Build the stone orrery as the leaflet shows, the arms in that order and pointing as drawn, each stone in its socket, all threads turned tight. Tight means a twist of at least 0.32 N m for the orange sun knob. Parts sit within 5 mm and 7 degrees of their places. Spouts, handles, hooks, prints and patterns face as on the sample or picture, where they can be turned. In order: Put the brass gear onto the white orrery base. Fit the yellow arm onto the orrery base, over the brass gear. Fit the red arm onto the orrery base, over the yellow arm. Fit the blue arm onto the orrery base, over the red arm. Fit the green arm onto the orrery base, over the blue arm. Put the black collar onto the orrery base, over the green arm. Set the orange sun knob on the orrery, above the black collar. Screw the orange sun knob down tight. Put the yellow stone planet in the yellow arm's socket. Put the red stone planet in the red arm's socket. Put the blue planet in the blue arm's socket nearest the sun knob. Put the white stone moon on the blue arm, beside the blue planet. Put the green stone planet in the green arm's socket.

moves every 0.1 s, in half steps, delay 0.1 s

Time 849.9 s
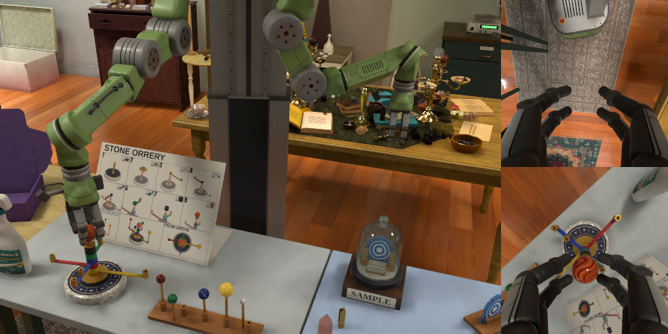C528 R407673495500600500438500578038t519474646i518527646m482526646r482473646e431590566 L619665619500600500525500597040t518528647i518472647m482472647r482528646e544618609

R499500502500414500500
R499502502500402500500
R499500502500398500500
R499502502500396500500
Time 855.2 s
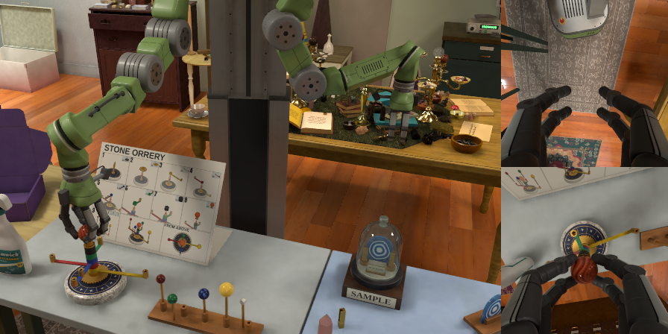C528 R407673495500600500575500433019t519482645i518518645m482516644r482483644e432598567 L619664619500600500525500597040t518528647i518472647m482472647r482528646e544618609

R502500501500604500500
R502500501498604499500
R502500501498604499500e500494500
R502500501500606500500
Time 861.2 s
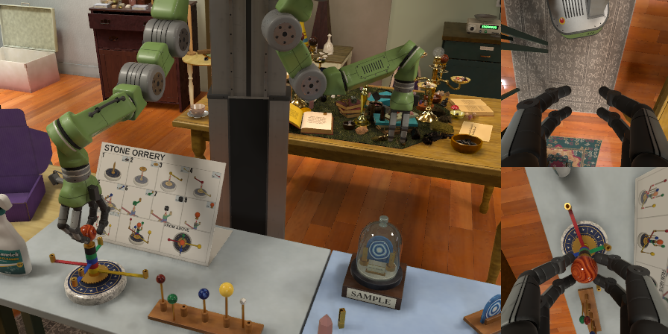C528 R407673495500600500529500596028t520479645i518522645m482520645r482479645e432606568 L619665619500600500525500597040t518528647i518472647m482472647r482528646e544618609

R500500500498438499500
hold
R499502502
hold
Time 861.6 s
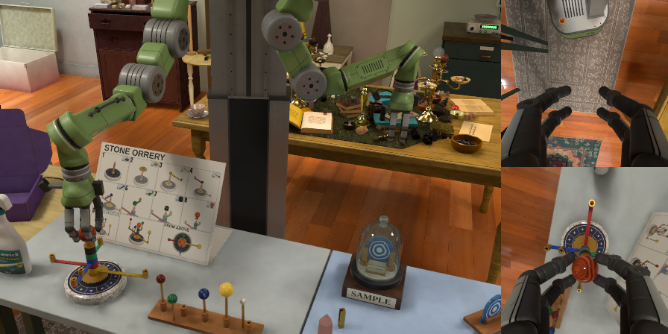C528 R407673495501600500502500600028t520479645i518523645m482520645r482479645e432607568 L619665619500600500525500597040t518528647i518472647m482472647r482528646e544618609

R499502502
Ri500498500m500501500
Rt499502502i500497502m500504502r500502502
Rt499507502i500503502r500508502
Rt499509497i500485495m500485496r500514496
Rt499518491i500470486m500469487r500527487
R500504504500508500500t500523486i500462479m500463480r500533479
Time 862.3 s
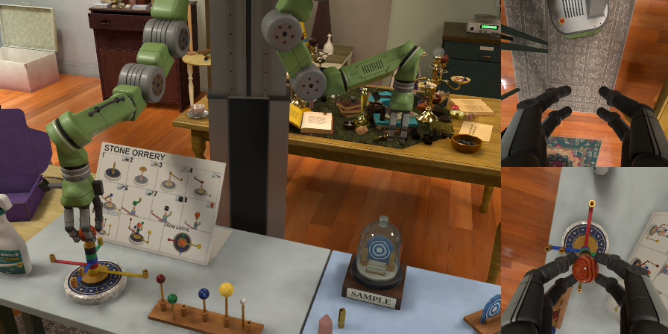C528 R407673495501600500502500600023t519482646i518521646m482520646r482483646e432607568 L619665619500600500525500597040t518528647i518472647m482472647r482528646e544618609

R501502503500522500500t500519490i500470486m500471486r500528485
R499502502500548500500i500472487m500473487
R499502502500580500500
R501502503500600500500
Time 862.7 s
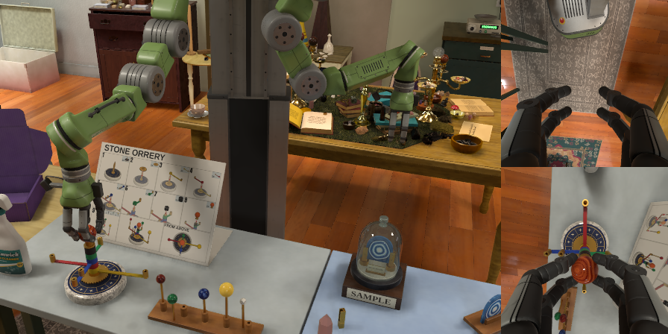C528 R407673495501600500529500596020t520483645i518519645m482518645r482483645e432606568 L619665619500600500525500597040t518528647i518472647m482472647r482528646e544618609

R501502503500604500500t499521489i500468483m500469484r500531482
R501502503500604500500t499525487i500464480m500465480r500535478
R501502503500606500500t499527485i500460477m500461477r500539475
R501502503500606500500
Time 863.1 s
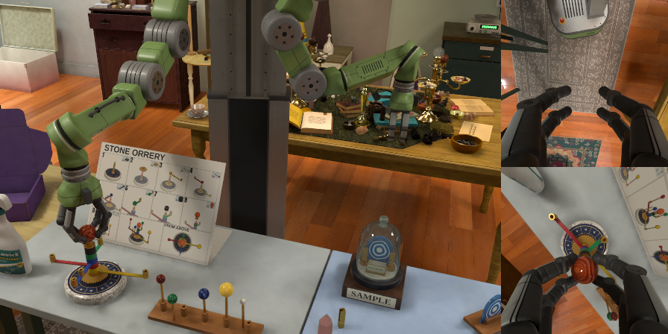C528 R407673495500600499588500548020t520483644i518519645m482517645r482484645e432604568 L619665619500600500525500597040t518528647i518472647m482472647r482528646e544618609

R502500501501606498500i500461477m500462477
R502500501501606498500
R502500501500606500500
R502500501500604500500
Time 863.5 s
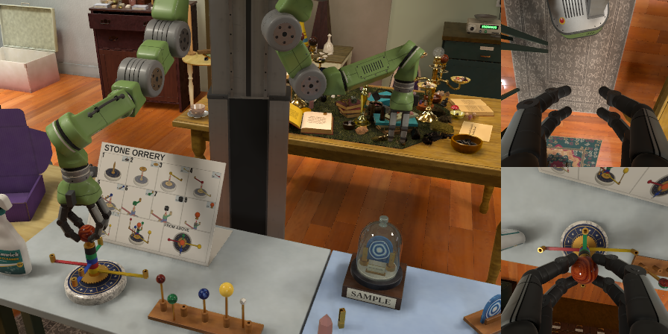C528 R407673495500600500595500470019t520483644i518518645m482517644r482484645e432602568 L619664619500600500525500597040t518528647i518472647m482472647r482528646e544618609

R502500501500604500500
R502500501500606500500
R502500501500606500500
R502500501500606500500e499492497
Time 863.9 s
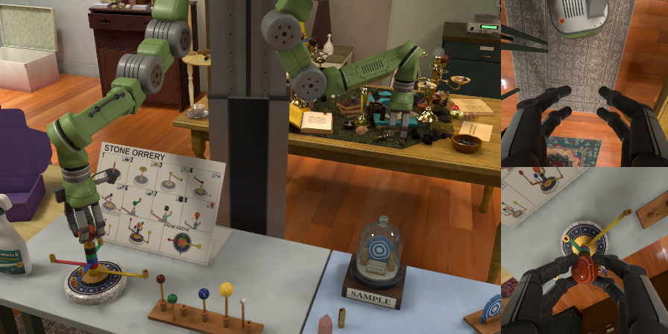C528 R407673495500600500546500411019t520483644i518518645m482517644r482484645e432599567 L619665619500600500525500597040t518528647i518472647m482472647r482528646e544618609

R502500501500606500500
R502500501498606499500
R503500499498606499500
R503500499501604498500
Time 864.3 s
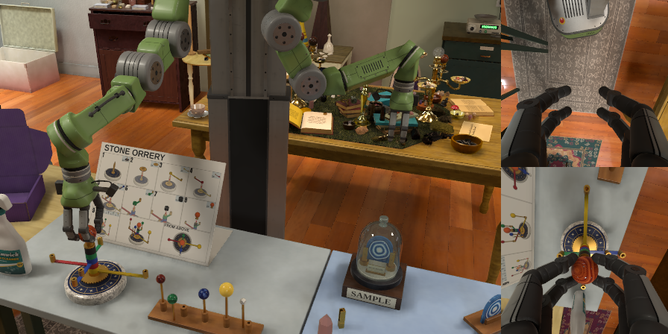C528 R407673495500600500469499405019t520483644i518518645m482517644r482484645e432598567 L619664619500600500525500597040t518528647i518472647m482472647r482528646e544619609

R503500499501606498500
R503500499498606499500
R503500499498606499500
R501500498500606500500e499490497
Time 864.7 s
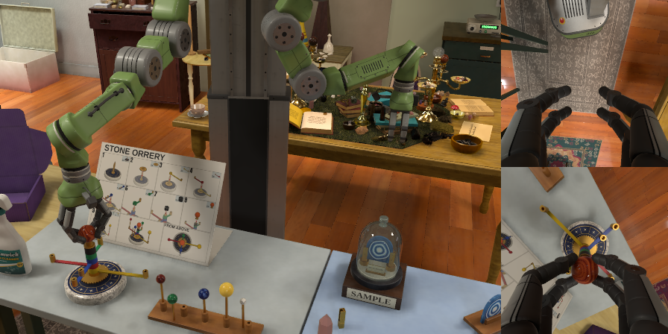C528 R407674495500600500410500456019t520484644i518518645m482517644r482484645e431594567 L619664619500600500525500597040t518528647i518472647m482472647r482528646e544619609

R501500498500606500500e500502500
R501500498500604500500
R500500500498604499500e500494500
R500500500498606499500
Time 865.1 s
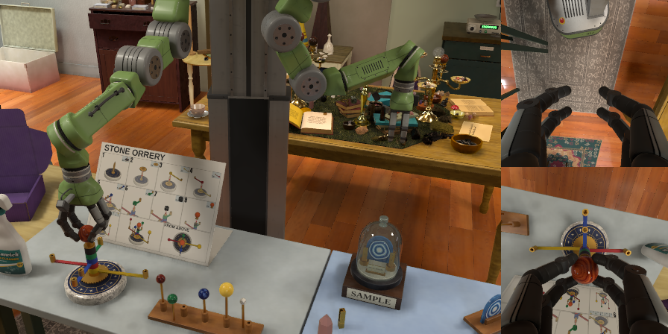C528 R407674495500600500405500532019t520484644i518518645m482517644r482484645e431594566 L619665619500600500525500597040t518528647i518472647m482472647r482528646e544619609

R500500500500606500500
R500500500500582500500
R500500500500540500500
hold
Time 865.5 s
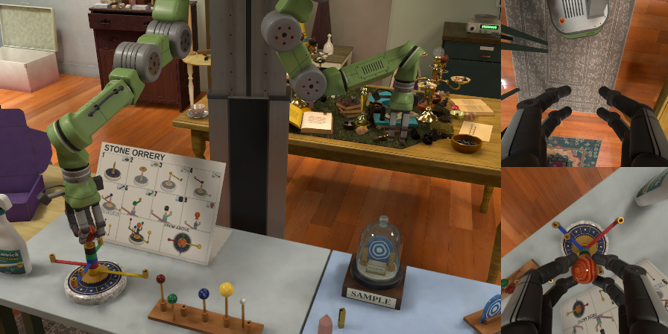C528 R407674495500600500445500584019t520484644i518518645m482517644r482484645e431592566 L619665619500600500525500597040t518528647i518472647m482472647r482528646e544619609

Rt499522489i500468484m500469484r500532482e503518508
Rt499518491i500473488m500474488r500527486
Rt499520490i500471486m500472486r500529484
Rt498519491i500472487m500473487r500528485e502508505
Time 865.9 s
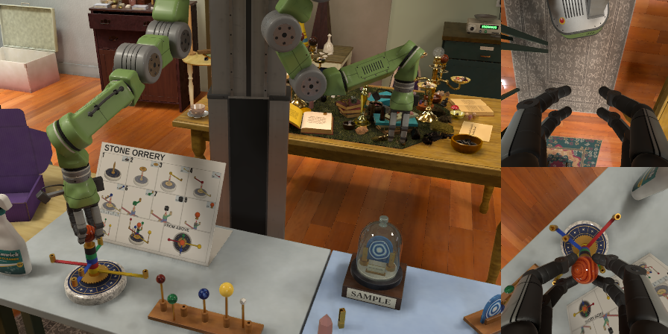C528 R407674495500600500446500584020t520483644i518519645m482517645r482484645e431593566 L619665619500600500525500597040t518528647i518472647m482472647r482528646e544619609

Rt498518491i500473487r500527485
hold
hold
Rt500510496i500486495m500486495r500515494
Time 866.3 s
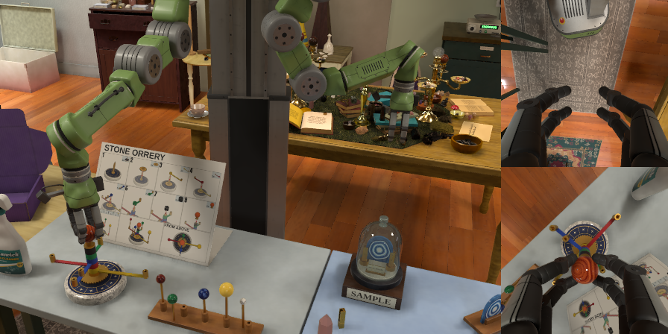C528 R407673495500600500446500584021t519483645i518519645m482518645r482483645e431594566 L619665619500600500525500597040t518528647i518472647m482472647r482528646e544619609

R500498500t500501500i500500501m500499500r500501500
Rt500499500i500501500m500501500r500499500
Rt500499500i500501500m500501500r500499500
Rt500498500i500501500m500501500r500499500
Rt500498500i500502500m500502500r500498500
Rt500498500
Ri500501499
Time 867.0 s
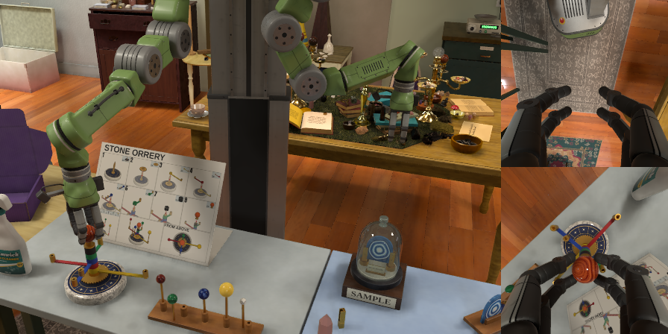C528 R407673495500600500446500584029t519479645i518523646m482522646r482479645e431594566 L619665619500600500525500597040t518528647i518472647m482472647r482528646e544619609

Ri500501499m500501499
Rt500500499i500500499m500500499
R499502502500488500500
R499502502500464500500
R501500503500438500500
R501500503497414501500
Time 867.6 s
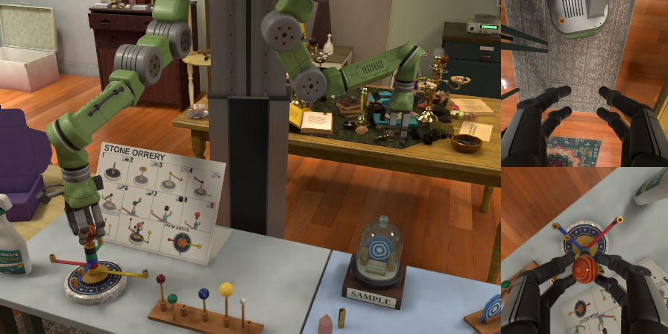C528 R407673495500600500432500573029t519479644i518523645m482522645r482479645e431594566 L619665619500600500525500597040t518528647i518472647m482472647r482528646e544619609

R499502502498400499500
R499502502500398500500
R500502500500396500500m500499500
R502502501500396500500
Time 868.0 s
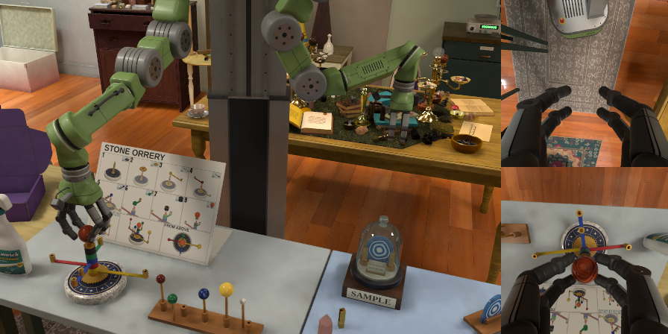C528 R407673495500600500400500508029t519479644i518523645m482522645r482479645e431597567 L619665619500600500525500597040t518528647i518472647m482472647r482528646e544619609

R500500500500396500500
R499502502500396500500
R500500500498396499500
R499502502498396499500
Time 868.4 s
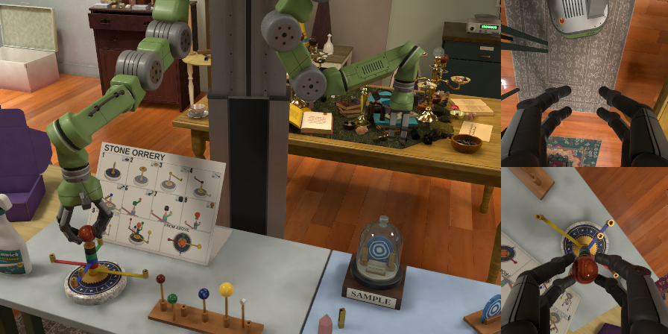C528 R407673495500600500424500435029t519479644i518523645m482522645r482478646e432599567 L619665619500600500525500597040t518528647i518472647m482472647r482528646e544619609

R499502502499396502500
R502502501499396502500r500502499
R502500501500396500500
R499500502500396500500
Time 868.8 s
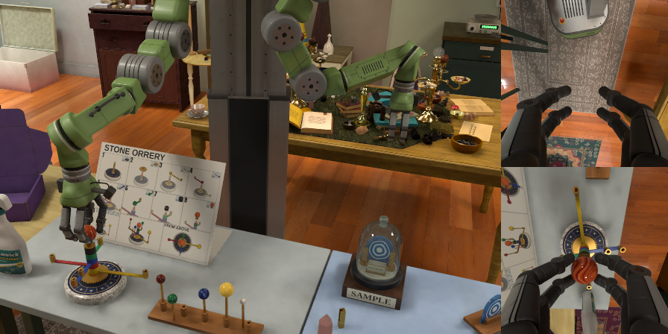C528 R407673495500600500491500400029t519479644i518523645m482522645r482478646e432601568 L619665619500600500525500597040t518528647i518472647m482472647r482528646e544619609

R499500502500396500500
R500502500500396500500
R502502501500396500500r500502499
R501502503500396500500
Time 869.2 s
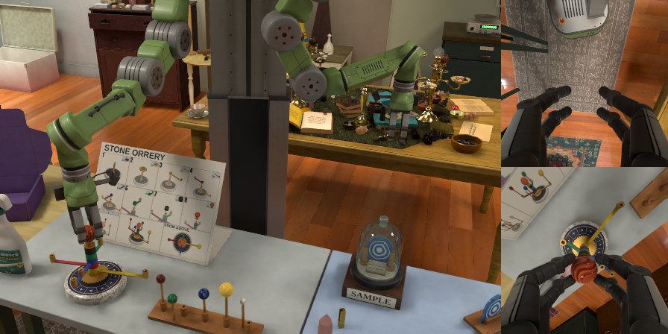C528 R407673495500600500564500424029t520479644i518523645m482521645r482478645e432603568 L619665619500600500525500597040t518528647i518472647m482472647r482528646e544619609

R501502503500396500500r500503499
R500500500499396502500
R500500500499396502500r500503500
R502502501500396500500
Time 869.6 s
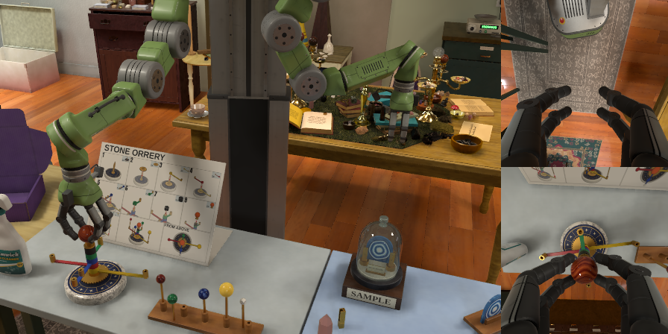C528 R407673495500600500600500491029t520479644i518523645m482521645r482480645e432605568 L619665619500600500525500597040t518528647i518472647m482472647r482528646e544619609

R502502501500396500500
R501502503500398500500
R499500502500396500500t499501501
R499502502500396500500r500501500
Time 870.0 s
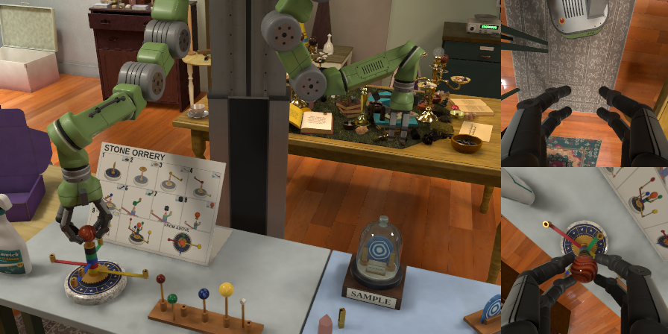C528 R407673495500600500577500564029t520479644i518523645m482521645r482480645e432606568 L619665619500600500525500597040t518528647i518472647m482472647r482528646e544619609

R501500503500396500500
R501500503500396500500
R501500503498418499500t500500499
R501502503498460499500
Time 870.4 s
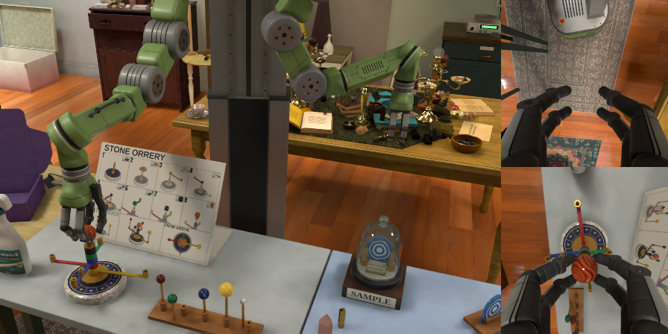C528 R407673495500600500511500599028t519479645i518523645m482521645r482480645e432608568 L619665619500600500525500597040t518528647i518472647m482472647r482528646e544619609

Rt501500499r500500499
hold
Rr500499500
Rt499495502i500498502m500498502r500497502
Ri500492502m500493502r500496502
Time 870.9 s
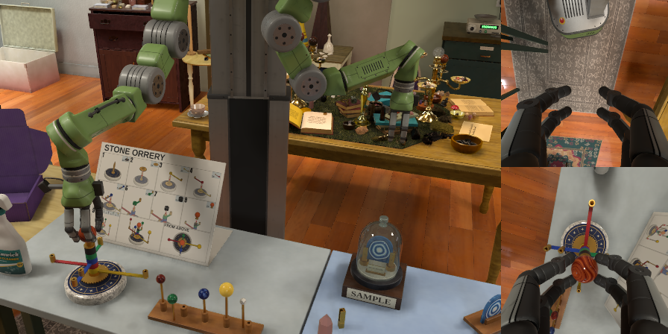C528 R407673495501600500502500600029t520478645i518523645m482521645r482479645e432608568 L619665619500600500525500597040t518528647i518472647m482472647r482528646e544619609

Ri500491501
Rt500511497i500485494m500486494r500517494
Rt500525490i500470483m500470483r500535483
Rt500533484i500459473m500460472r500545473
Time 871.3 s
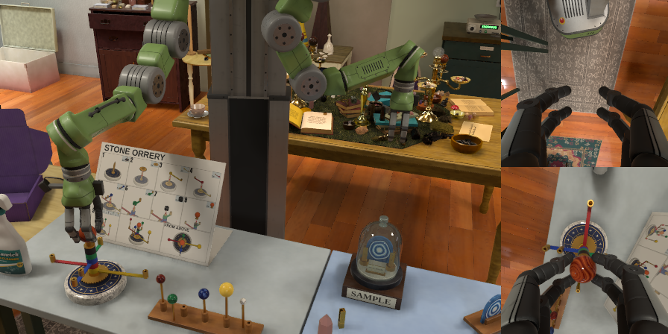C528 R407673496501600500502500600023t519479645i518518645m482516645r482481645e432608568 L619665620500600500525500597040t518528647i518472647m482472647r482528646e544619609

Rm500462474r500541474
Rt499528486r500539476
R498502499499504502500t499527486i500460474
R498508499499508502500m500462475
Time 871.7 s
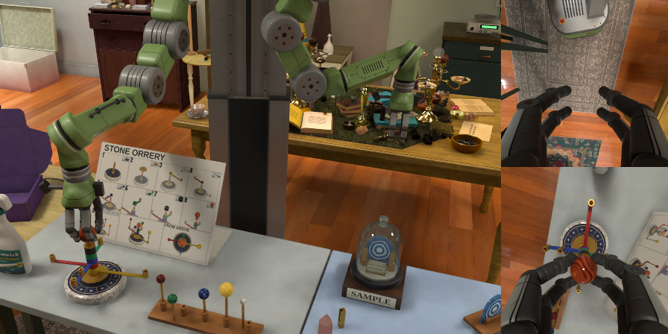C528 R407674495500600500503500600020t519482644i518518645m482515644r482483644e432608568 L619665619500600500525500597040t518528647i518472647m482472647r482528646e544619609

R498514499500518500500
R498522499501528498500
R498524499501548498500i500461476
R498524499501572498500
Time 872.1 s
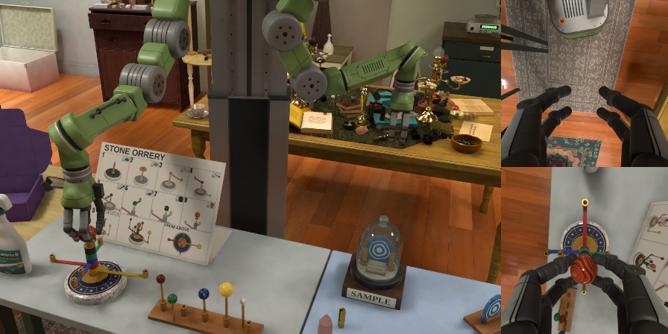C528 R407674495500600499524501597020t520482644i518518645m482515644r482484644e432607568 L619665620500600500525500597040t518528647i518472647m482472647r482528646e544619609

R498524499501588498500
R497524501501594498500
R499524502503594499500
R499524502503594499500
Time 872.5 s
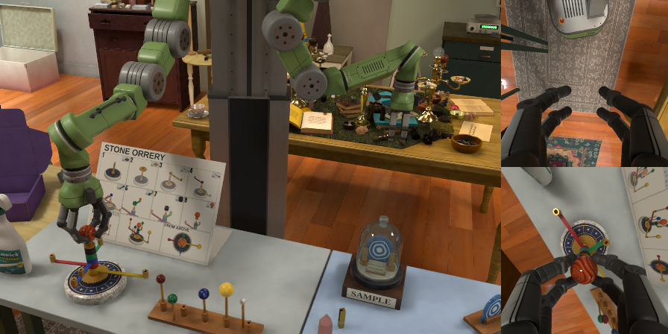C528 R407674495500600499579501561020t520482644i518518645m482515644r482484644e432606567 L619665620500600500525500597040t518528647i518472647m482472647r482528646e544619609

R499522502501594498500
R499522502501594498500
R499524502501592498500
R499522502501592498500
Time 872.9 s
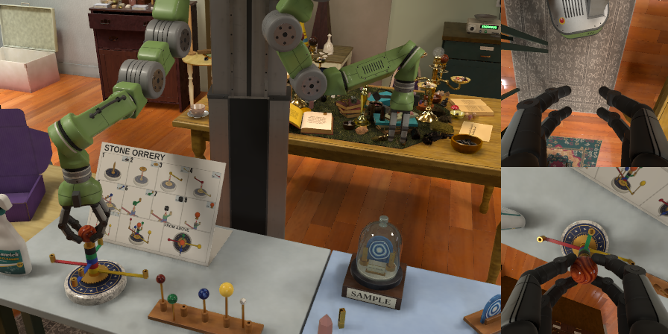C528 R407674495500600499600500497020t520482644i518518645m482515644r482484644e432604567 L619665620500600500525500597040t518528647i518472647m482472647r482528646e544619609

R501522503501594498500
R501522503501594498500
R501522503501578498500
R501522503501550498500
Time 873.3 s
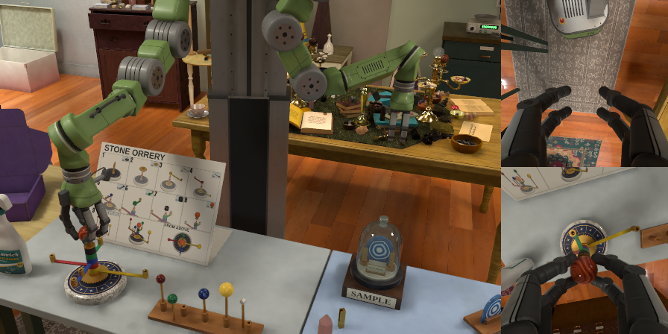C528 R407674495499600499578500437020t520482644i518518644m482515644r482483644e432602567 L619665620500600500525500597040t518528647i518472647m482472647r482528646e544619609

R501522503501528498500
hold
hold
hold
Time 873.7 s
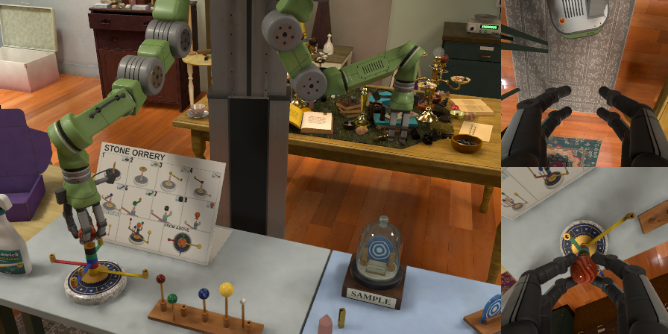C528 R407674495500600499570499428020t520482644i518518645m482515644r482483644e432602567 L619665620500600500525500597040t518528647i518472647m482472647r482528646e544619609

R503522504501542498500
R503524504501584498500
R503524504501598498500
R503524504501600498500
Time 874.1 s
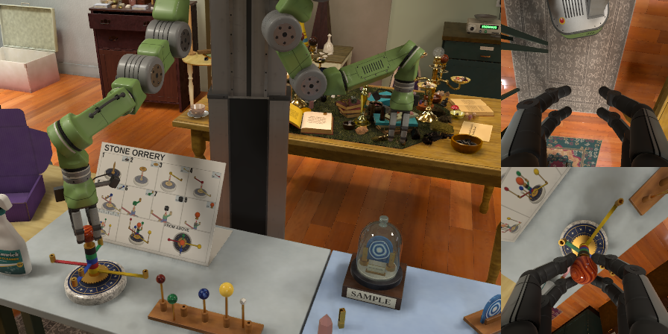C528 R407674495500600499528499404020t520482644i518518644m482515644r482483644e431600567 L619665620500600500525500597040t518528647i518472647m482472647r482528646e544619609

R503524504501600498500
R504522502501600498500
R504522502501600498500
R504522502501602498500
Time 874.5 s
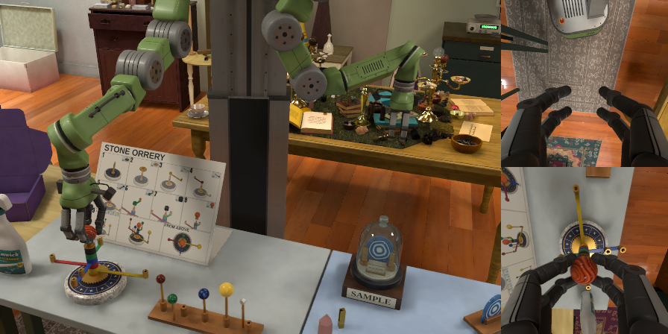C528 R407674495499600499456499410020t520482644i518517644m482515644r482483644e431597566 L619665620500600500525500597040t518528647i518472647m482472647r482528646e544619609

R504522502501602498500
R504522500501596498500
R504522500501568498500
R504522500501538498500
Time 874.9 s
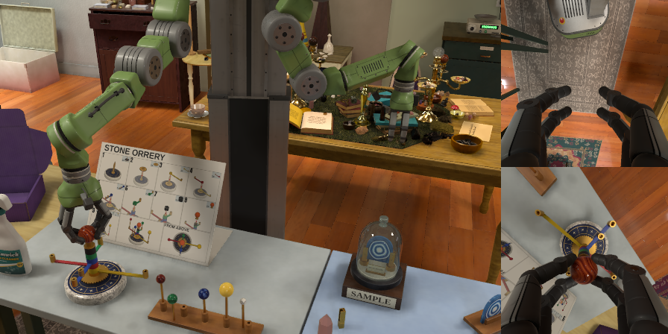C528 R407674495500600499411500455020t520482644i518518645m482515644r482483644e431595566 L619665620500600500525500597040t518528647i518472647m482472647r482528646e544619609

R503522499501518498500
hold
hold
R503522499500538500500
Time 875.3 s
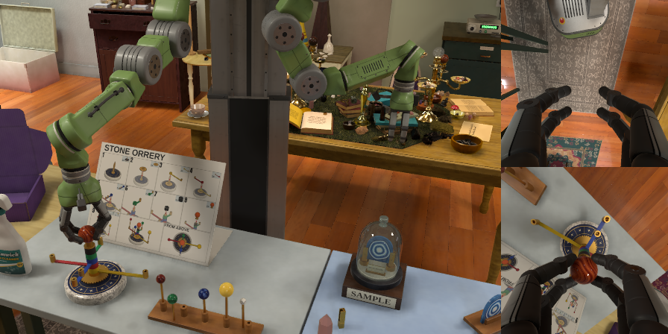C528 R407674495500600499408500462020t520482644i518518645m482515644r482483644e431595566 L619665620500600500525500597040t518528647i518472647m482472647r482528646e544619609

R503522499500574500500
R504522497501586498500
R504522497501588498500
R504522497501588498500
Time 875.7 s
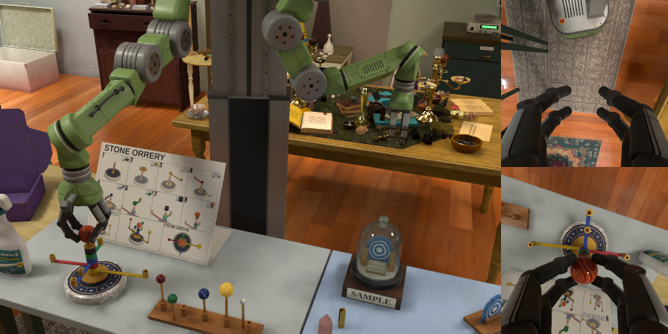C528 R407674495500600499402500520020t520482644i518518645m482515644r482483644e431592565 L619665620500600500525500597040t518528647i518472647m482472647r482528646e544619609

R502522496501588498500
R501522498501588498500
R501522498501584498500
R501522498501562498500
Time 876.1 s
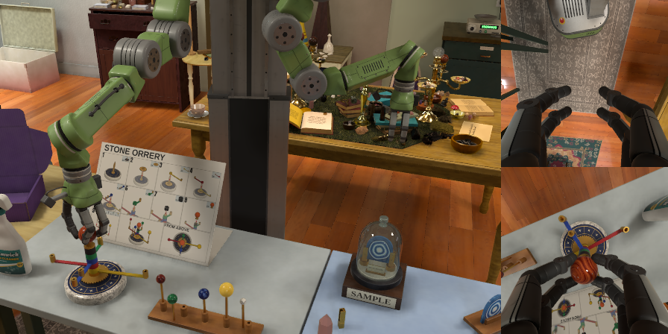C528 R407674495500600499433501574020t520482644i518518645m482515644r482484644e431590565 L619665620500600500525500597040t518528647i518472647m482472647r482528646e544619609

R501522498501536498500
R501522498500518500500
Re504550509
R499522497503502499500
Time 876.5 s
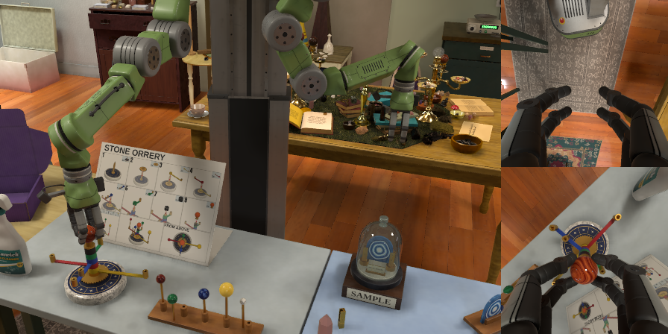C528 R407674495500600499446501584020t520482644i518518645m482515644r482484644e431589565 L619665620500600500525500597040t518528647i518472647m482472647r482528646e544619609

Rm500463476
Re504548513
hold
hold
R499508497t499520491i500469484m500470484r500530484e502508505
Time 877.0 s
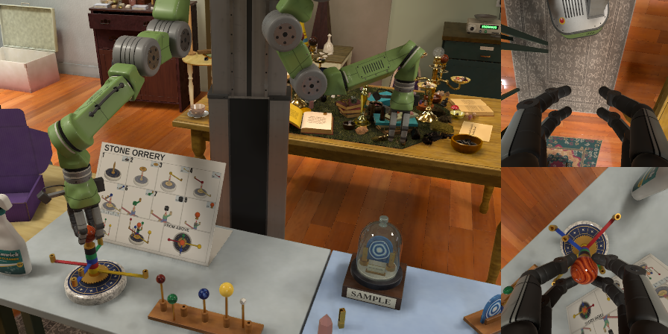C528 R407674495500600500446500584020t520482644i518518645m482515644r482484644e431589564 L619665620500600500525500597040t518528647i518472647m482472647r482528646e544619609

R498498499t500507497i500488496m500489496r500511496e503510508
R499496497t500499500i500500501m500500501r500500501
R501496498498496499500t500499500i500501500m500501500r500499500
R500498500498476499500t500498500r500499500
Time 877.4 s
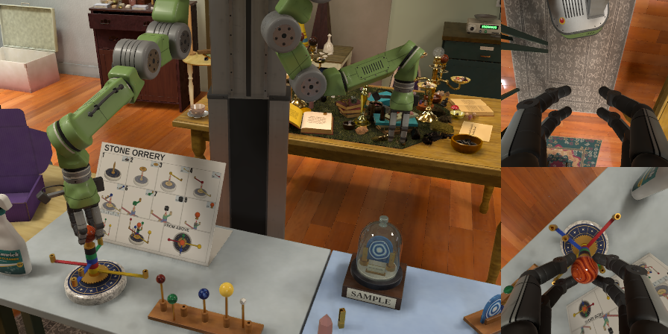C528 R407674495500600500445500584025t520480644i518521646m482518645r482482645e431590565 L619664619500600500525500597040t518528647i518472647m482472647r482528646e544619609

R498500499500452500500i500500499m500500499r500499499
R498500499499426502500t500499500i500499499
R498498499497408501500
R498498499498398499500m500499499
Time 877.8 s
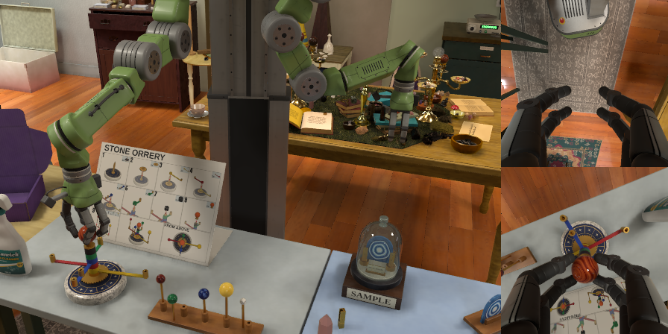C528 R407674495500600500412500547027t520479644i518522645m482519645r482481644e431592566 L619664619500600500525500597040t518528647i518472647m482472647r482528646e544619609

R498500499500396500500i500498499
R500500500500396500500
R501498498500396500500
R501500498498396499500m500498499
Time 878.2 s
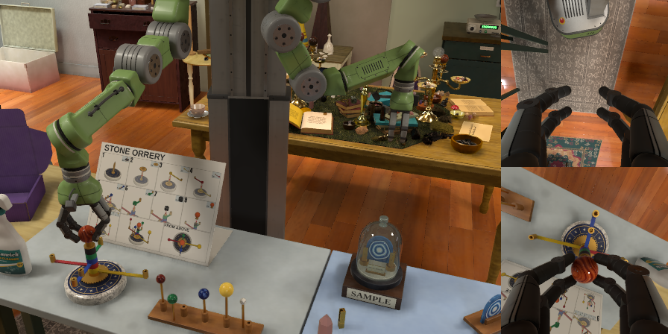C528 R407674495500600500404500471027t520479644i518522645m482519645r482480644e431594566 L619664619500600500525500597040t518528647i518472647m482472647r482528646e544619609

R501500498498396499500
R503498499499396502500
R503498499499396502500i500498500
R503500499500396500500
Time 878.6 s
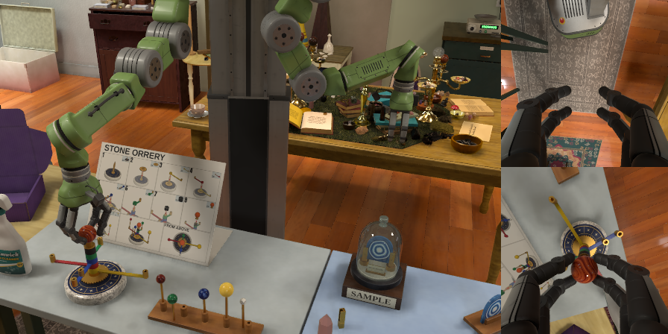C528 R407673495500600500452500413027t520479644i518521645m482519644r482480644e432597567 L618664619500600500525500597040t518528647i518472647m482472647r482528646e544619609

R502500501500396500500r500502499
R504500502500396500500
R504500502500396500500i500498499
R502500501500396500500r500503499
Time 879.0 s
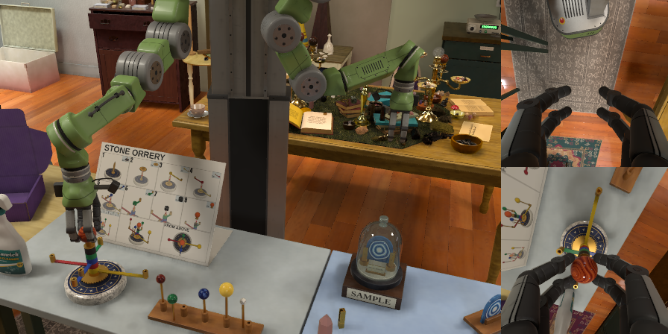C528 R407673495500600500527500404026t520479644i518521645m482519644r482479644e432599567 L619664619500600500525500597040t518528647i518472647m482472647r482528646e544619609

R501500503500398500500m500498499
R503500504500398500500
R503502504500396500500
R501500503500396500500m500497500r500504500
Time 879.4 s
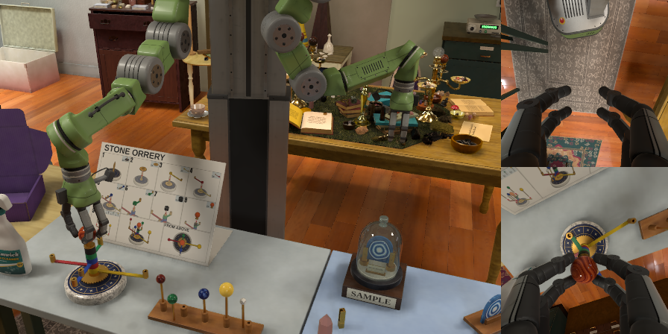C528 R407673495500600500587500450026t520479644i518521645m482518644r482480644e432601568 L619664619500600500525500597040t518528647i518472647m482472647r482528646e544619609

R501500503500396500500
R501500503500398500500t499500499r500504499
R501502503500398500500
R499502502500398500500
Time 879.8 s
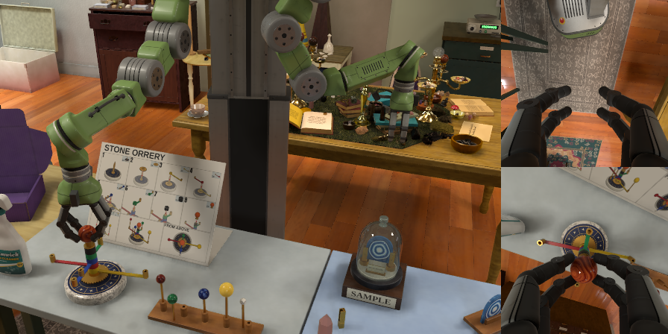C528 R407673495500600500597500525027t519478644i518521645m482518645r482480645e432603568 L619665619500600500525500597040t518528647i518472647m482472647r482528646e544619609

R499502502500396500500t500501500r500504499
R499500502499396502500r500504499
R499500502499398502500
R499502502500398500500i500498500m500497499
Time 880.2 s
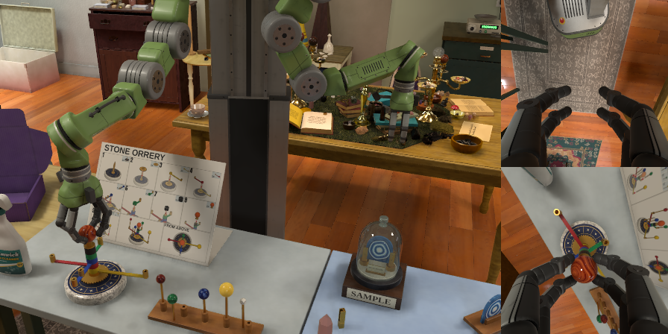C528 R407673495500600500552500586027t519479644i518521645m482518645r482480644e432605568 L619665619500600500525500597040t518528647i518472647m482472647r482528646e544619609

R499502502500404500500
R499502502498440499500
R499502502498478499500
Re499524497
